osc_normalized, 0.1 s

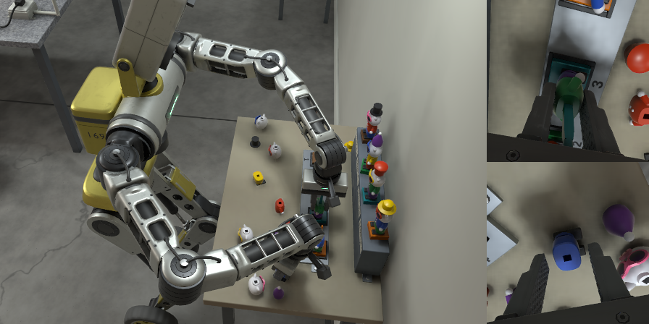R 435 -257 32, -19 8 -98, -38 -92 0, 41. L 511 -70 64, 0 1 -100, -100 -4 0, 25. Base. Camera 432 -844 1110, -11 64 -76, 99 17 0

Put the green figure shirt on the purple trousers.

[-0.002, -0.001, -0.013, 0.000, 0.000, 0.000, 0.25, 0.000, -0.001, -0.004, 0.000, 0.000, 0.000, 0.65, 0.000, 0.000, 0.000]
